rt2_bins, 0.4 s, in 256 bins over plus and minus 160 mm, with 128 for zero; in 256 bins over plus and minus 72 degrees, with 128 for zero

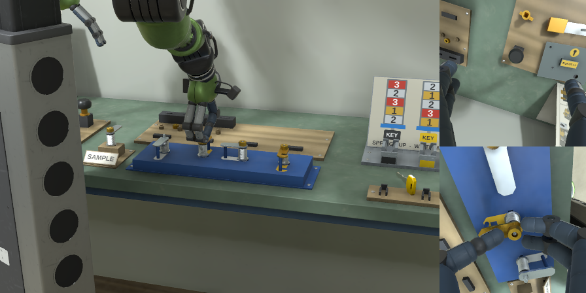R 259 -120 56, -6 -2 -100, -95 -30 6, 18, tips 0 -18 130, 12 17 131, -12 17 131. L 243 297 216, 8 -12 -99, -57 81 -15, 126, tips 0 75 145, 12 -74 147, -12 -74 147. Base. Camera -737 -1037 552, 70 62 -35, 65 -76 -1

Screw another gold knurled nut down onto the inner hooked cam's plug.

0 128 128 128 128 128 128 223 128 130 127 128 127 127 128 127 127 128 128 128 128 128 128 0 128 128 128 128 128 128 128 128 128 128 128 128
